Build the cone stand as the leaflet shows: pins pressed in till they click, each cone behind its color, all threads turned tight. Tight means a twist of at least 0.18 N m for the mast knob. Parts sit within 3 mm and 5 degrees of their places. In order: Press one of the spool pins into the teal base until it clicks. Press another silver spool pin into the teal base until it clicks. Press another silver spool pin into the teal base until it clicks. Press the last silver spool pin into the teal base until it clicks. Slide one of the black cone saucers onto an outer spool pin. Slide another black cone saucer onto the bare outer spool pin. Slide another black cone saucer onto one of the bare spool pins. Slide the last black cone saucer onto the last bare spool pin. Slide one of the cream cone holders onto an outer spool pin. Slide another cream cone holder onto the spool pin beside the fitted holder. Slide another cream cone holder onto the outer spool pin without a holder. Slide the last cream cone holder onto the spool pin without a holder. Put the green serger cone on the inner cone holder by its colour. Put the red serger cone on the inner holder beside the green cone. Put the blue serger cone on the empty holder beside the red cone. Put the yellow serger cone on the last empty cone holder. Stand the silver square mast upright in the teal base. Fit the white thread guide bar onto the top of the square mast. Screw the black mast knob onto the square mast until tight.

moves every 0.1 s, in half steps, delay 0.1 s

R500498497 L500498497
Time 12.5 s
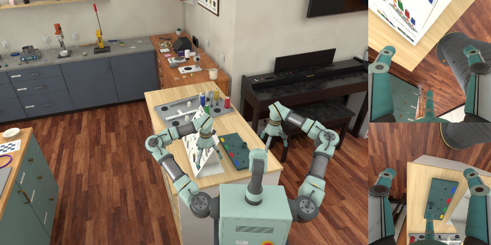C535 R605754546500600500401500513142t500418647i571541647m429541647e651710495 L508753529500600500599500487142t500582647i571459647m429459647e443711508

R500494497 L500494497
R500484497e496490505 L500484497e503488503
R500470497e497476503 L501470498e503474503
R500454497e497460503 L501456498e503458503
R500442497e496448502 L503442497e503448503
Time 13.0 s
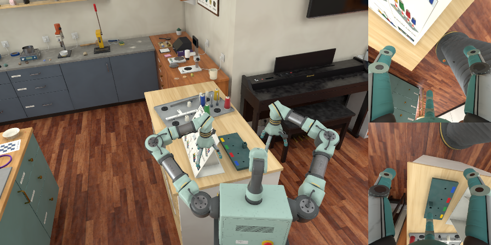C535 R605752546500600500401500513142t500418647i571541647m429541647e651708495 L508751529500600500599500488142t500582647i571459647m429459647e443710508

R500434497e493440502 L501434496e504440501
R500434497e493440502 L500434497e504440501
R501438498e495444503 L500438497e503444503
R501442498e497446503 L500442497e503446503
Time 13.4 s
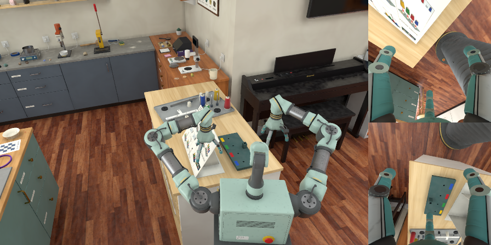C535 R605742546500600500401500512142t500418647i571541647m429541647e650699495 L508742528500600500599500488142t500582647i571459647m429459647e443701508

R501442498e497446503 L501442498e503446503
R500442497e497446503 L501442498e503444503
R501442496e497446503 L500442497e503444503
R501442496e497446503 L500442497e503444503
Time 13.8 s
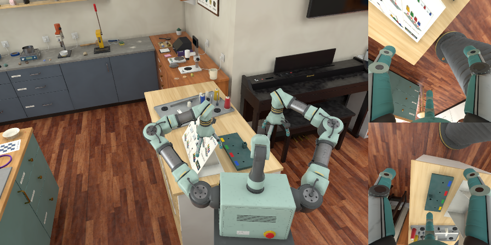C535 R605733546500600500401500513142t500418647i571541647m429541647e650690495 L508733529500600500599500488142t500582647i571459647m429459647e443692508

R501442496e497444503 L500440497e503444503
R500440497e496444505 L500440497e503444503
R500440497e496442505 L500438497e503442503
R500438497e496442505 L500438497e503442503
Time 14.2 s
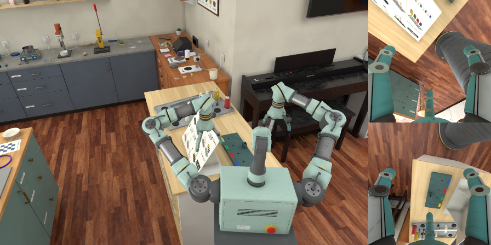C535 R605724546500600500401500513142t500418647i571541647m429541647e650681494 L508724529500600500599500488142t500582647i571459647m429459647e443682508

R500444497e496446505 L500442497e502444504
R500452497e501452506 L503454497e501452506
R500468497 L503468497
hold
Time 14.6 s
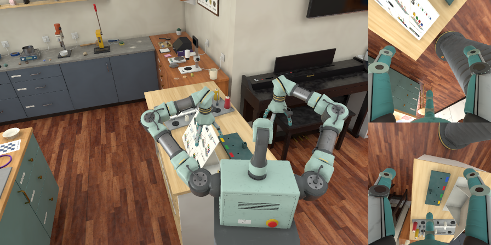C535 R605715546500600500401500513142t500418647i571541647m429541647e650672495 L508715529500600500599500488142t500582647i571459647m429459647e443673508

hold
hold
hold
hold
hold
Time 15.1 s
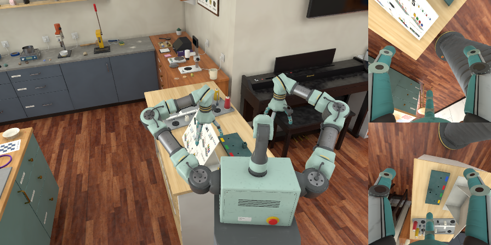C535 R605713546500600500401500513142t500418647i571541647m429541647e651670495 L508713529500600500599500488142t500582647i571459647m429459647e443671508

L500496497 B500501500
B500505500
B499510501
B499516501
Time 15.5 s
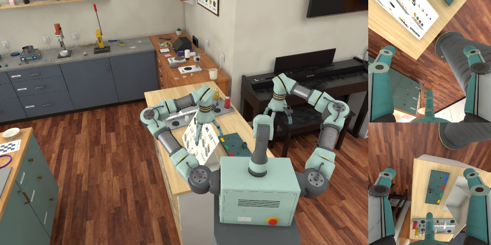C535 R604713546500600500401500513142t500418647i571541647m429541647e650669495 L508713529500600500599500487142t500582647i571459647m429459647e442671508

B499521501
B499527502
B498532502
B498537502
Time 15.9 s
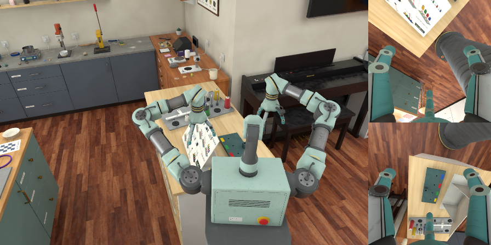C535 R593713547500600500401500512142t500418647i571541647m429541647e641669496 L496713529500600500599500488142t500582647i571459647m429459647e433671508

B498542503
B498546503
B497550503
B497554503
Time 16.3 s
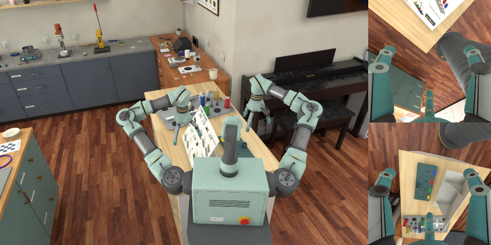C535 R574713549500600500401500511142t500418647i571541647m429541647e622669498 L477713530500600500599500489142t500582647i571459647m429459647e415671509

B497557504
B497560504
B497563504
B497565504
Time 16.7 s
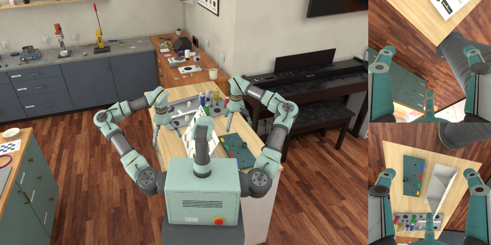C535 R547713551500600500401500510142t500418647i571541647m429541647e597669500 L450713531500600500599500490142t500582647i571459647m429459647e389671509

B496566504
B496567504
B496568504
B497568504
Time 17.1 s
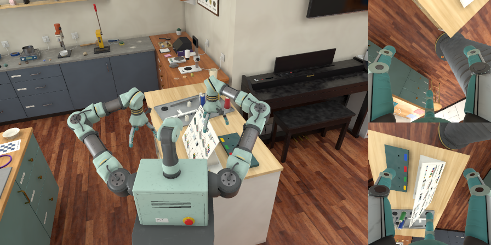C535 R516713553500600500400500509142t500418647i571541647m429541647e567669503 L420713532500600500600500491142t500582647i571459647m429459647e360671509

B497568504
R501498498 B496568504
B496566504
B497564504
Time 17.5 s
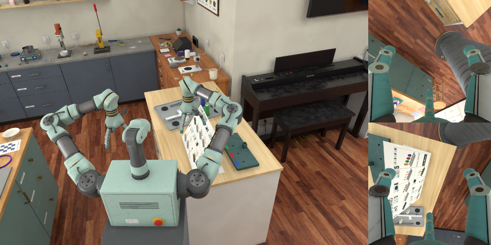C535 R484713555500600500400500508142t500418647i571541647m429541647e537669505 L389713533500600500600500492142t500582647i571459647m429459647e329671509

B497562504
B496560504
B497557504
B497553503
